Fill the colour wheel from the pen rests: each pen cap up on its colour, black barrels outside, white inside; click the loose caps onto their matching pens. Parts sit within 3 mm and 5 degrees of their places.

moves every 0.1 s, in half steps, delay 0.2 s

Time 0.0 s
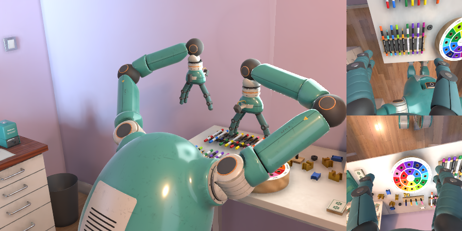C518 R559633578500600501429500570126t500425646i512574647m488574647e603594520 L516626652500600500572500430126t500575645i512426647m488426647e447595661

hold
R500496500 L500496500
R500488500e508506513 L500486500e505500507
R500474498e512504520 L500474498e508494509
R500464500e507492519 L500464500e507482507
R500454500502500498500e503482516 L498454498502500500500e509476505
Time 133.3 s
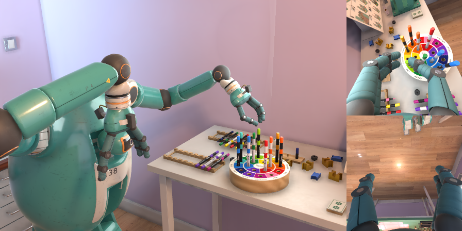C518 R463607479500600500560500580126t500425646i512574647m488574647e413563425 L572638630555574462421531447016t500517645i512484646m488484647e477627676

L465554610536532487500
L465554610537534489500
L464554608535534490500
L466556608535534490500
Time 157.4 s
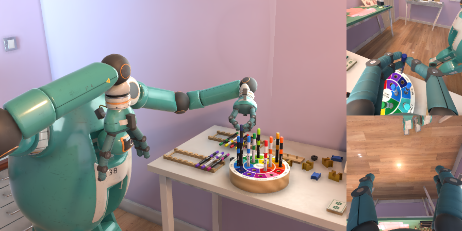C518 R463607479500600500560500580126t500425646i512574647m488574647e413563425 L554634597474542413404500528005t500512646i512488647m488491646e498628662

hold
L500498500508500499500
L500498500518500499500
L500498500520500498500
L500498500520500497500
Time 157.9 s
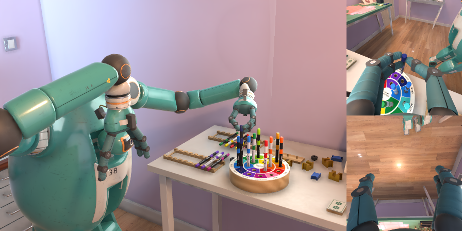C518 R463607479500600500560500580126t500425646i512574647m488574647e413563425 L554634597475548416404499528005t500512646i512488647m488491646e499625662

L502498500520500497500
L502498500520500498500
L500500500512500500500t500495498m500501500
hold
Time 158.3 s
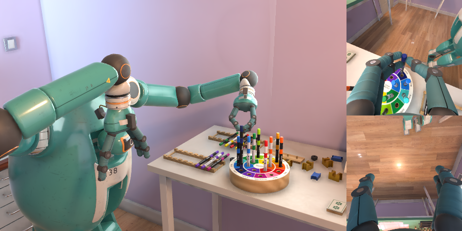C518 R463607479500600500560500580126t500425646i512574647m488574647e413563425 L555634597475560424404496528005t500512646i512488647m488491646e501620663

hold
hold
L500506502
L500512502500500502500
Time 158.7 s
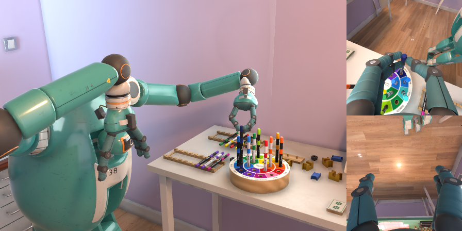C518 R463607479500600500560500580126t500425646i512574647m488574647e413563425 L554634597475561425404496528005t500511645i512488647m488491646e501620663

L500516502
L500516500
L500516500
L500512500
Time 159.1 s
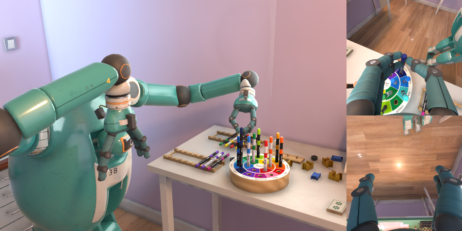C518 R463607479500600500560500580126t500425646i512574647m488574647e413563425 L555637597475561425404495528005t500511645i512488647m488491646e501621663

L500508500
hold
hold
hold
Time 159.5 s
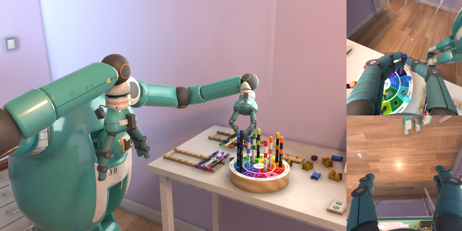C518 R463607479500600500560500580126t500425646i512574647m488574647e413563425 L555639597475561425404495528005t500511645i512488647m488491646e500622663

L500514500506500499500
L500528498510500498500
L500536498511500496500
L500534500511500496500
L500528500509500496500
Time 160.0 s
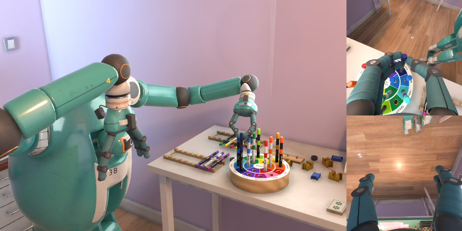C518 R463607479500600500560500580126t500425646i512574647m488574647e413563425 L554643597476565428404495528005t500511645i512488647m488491647e500622663

L500522500
L500514500502500500500
hold
hold
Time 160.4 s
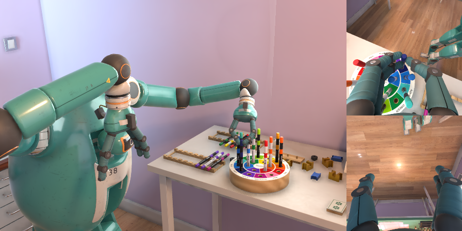C518 R463607479500600500560500580126t500425646i512574647m488574647e413563425 L554649597477569432404495528004t500511645i512488647m488491646e499623663

L500500500t500497499i500504499
L500498500t500499500i500501500m500501500
L500496500t500501500i500499500m500499500
L500490498t500502500i500498500m500498500
L500478498t500503500i500497500m500496500
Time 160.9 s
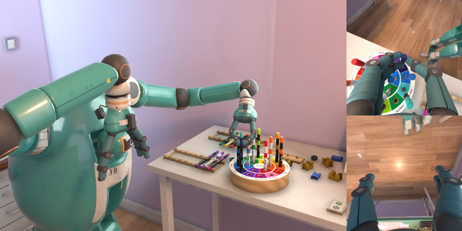C518 R463607479500600500560500580126t500425646i512574647m488574647e413563425 L554649597477570432404495528005t500512646i512488647m488491647e500623663

L500466500t500504500i500496500m500495500
L499458504i500498500m500495500
L499456508502502498500t500503500m500496500
L497466517503500493500
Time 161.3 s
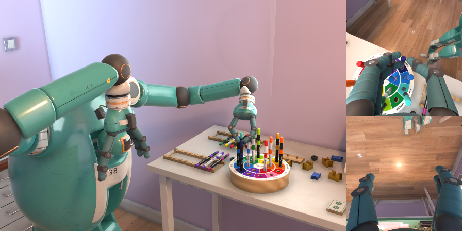C518 R463607479500600500560500580126t500425646i512574647m488574647e413563425 L554643597477570432404495528013t500515646i512484647m488487646e500620663

L493478530504500489500
L487492565508500478500
L483502598514500467500
L477510614520500462500
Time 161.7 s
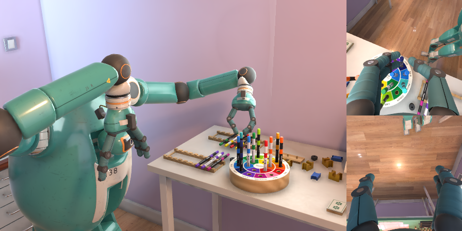C518 R463607479500600500560500580126t500425646i512574647m488574647e413563425 L554637603482573434404501528016t500517646i512484647m488484647e496616669

L477518614520500462500
L481538609520502466500
L482554605521502468500
L483562600523502468500
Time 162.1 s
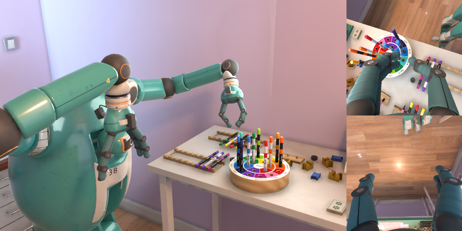C518 R463607479500600500560500580126t500425646i512574647m488574647e413563425 L550640627504583444408524529017t500517646i512484647m488484647e477617680

L481564601523502470500
L481564601523502471500
L481564601525502471500
L481564601525502471500
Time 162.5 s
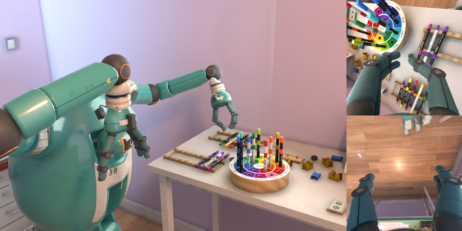C518 R463607479500600500560500580126t500425646i512574647m488574647e413563425 L547652647521587456415538535017t500517646i512484647m488484647e464623682

L481562599525502471500
L482562595526500473500
L485560588526500477500
L490548561518500485500
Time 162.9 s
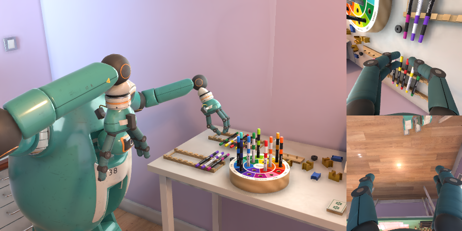C518 R463607479500600500560500580126t500425646i512574647m488574647e413563425 L543667672542587473426550546017t500517646i512484647m488484647e444633681

L495536529509500492500
L498530511504500497500
L498524502
L500514500502500500500
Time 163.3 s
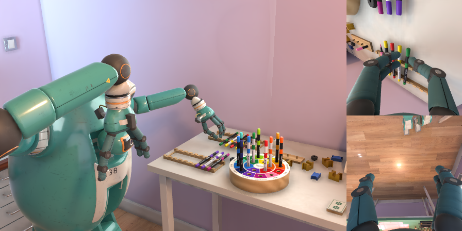C518 R463607479500600500560500580126t500425646i512574647m488574647e413563425 L541677683550585483432551552017t500517646i512484647m488484647e439637679

hold
hold
L500500500
L500502500
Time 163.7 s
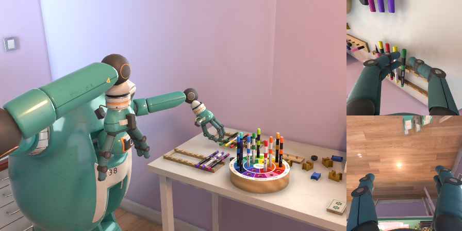C518 R463607479500600500560500580126t500425646i512574647m488574647e413563425 L541679684551585483432551552017t500517646i512484647m488484647e439637678

L506510499
L511518496
L513520496
L513518496
L509514496
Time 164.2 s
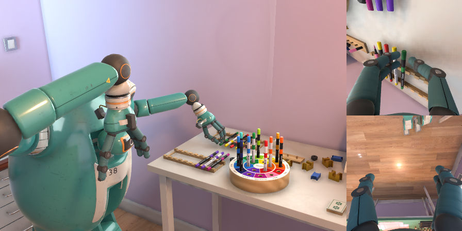C518 R463607479500600500560500580126t500425646i512574647m488574647e413563425 L543683683550585483432551552017t500517646i512484647m488484647e441639678

L506508497
hold
L500502500
hold
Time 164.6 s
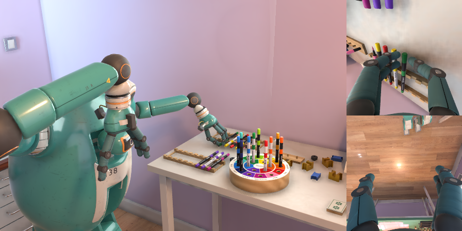C518 R463607479500600500560500580126t500425646i512574647m488574647e413563425 L545684682551585483432551552016t500517645i512484647m488484647e442640677

hold
Lt500496500i500506499m500504500
Lm500505500
Lt500495500i500506500m500505500
Lt500500501i500501500m500505500
Lt500499499i500501499m500501499
Lt500495498i500504498m500503498
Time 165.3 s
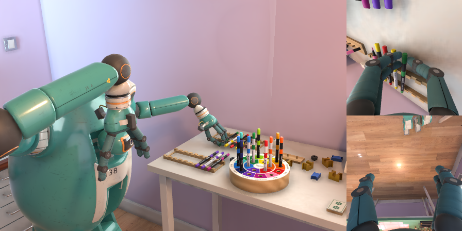C518 R463607479500600500560500580126t500425646i512574647m488574647e413563425 L545685682551585483432551552009t500514646i512488647m488488647e442640677

L500498500t500492497i500505498m500504498
L500484500
L500468500i500505498
L501452496496498499500m500505498
